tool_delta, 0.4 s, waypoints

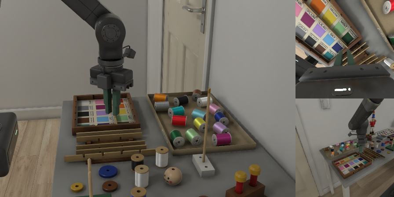R -94 403 901, 0 100 1, 88 0 -47, 14. Base. Camera 471, 0 38 93, 100 -1 0

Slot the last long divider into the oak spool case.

R430545500500500557500 B499500500
